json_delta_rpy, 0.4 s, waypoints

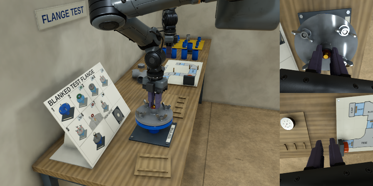R 336 -398 214, 0 0 -100, 10 -99 0, 17. L 298 63 141, 1 2 -100, -97 26 0, 22. Base. Camera 74 893 636, 29 -84 -45, -95 -32 -3

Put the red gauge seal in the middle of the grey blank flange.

{"right": {"position": {"x": 0.2, "y": -0.3, "z": 0.3}}, "left": {"position": {"x": 0.0, "y": 0.0, "z": -1.0}, "rotation": {"roll": 0.0, "pitch": 0.0, "yaw": 0.1}, "grip": 0.35}, "base": {"forward": 0.0, "left": -0.1, "turn_left": 0.0}}
